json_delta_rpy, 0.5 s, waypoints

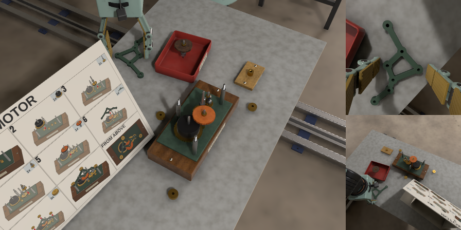R 669 29 24, 0 0 -100, 51 -86 0, 104. Camera 1309 573 834, -50 -30 -81, -51 86 0

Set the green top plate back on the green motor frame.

{"arm": {"position": {"x": -0.3, "y": 0.0, "z": 0.7}, "rotation": {"roll": 0.1, "pitch": -0.1, "yaw": -0.4}, "grip": 0.47}}
